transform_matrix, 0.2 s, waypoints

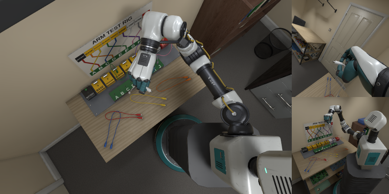R 394 -271 518, 4 51 -86, 34 80 49, 2, tips 18 34 106, 18 57 108, 7 45 63, -10 43 56, -22 41 51. Base. Camera 395 -131 1096, -1 -19 -98, -100 0 1
matrix: -0.938 0.344 0.043 0.394 0.316 0.798 0.513 -0.271 0.142 0.494 -0.858 0.518; gripper: 0.002; thumb: 0.018 0.034 0.106; index: 0.018 0.057 0.108; middle: 0.007 0.045 0.063; ring: -0.010 0.043 0.056; little: -0.022 0.041 0.051
base: 0.000 0.000 0.000

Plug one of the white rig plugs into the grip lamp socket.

matrix: -0.938 0.344 0.043 0.394 0.316 0.799 0.512 -0.269 0.141 0.494 -0.858 0.518; gripper: 0.000; thumb: 0.018 0.039 0.104; index: 0.019 0.053 0.105; ring: -0.010 0.044 0.055; little: -0.021 0.041 0.052
base: -0.032 -0.022 -0.084
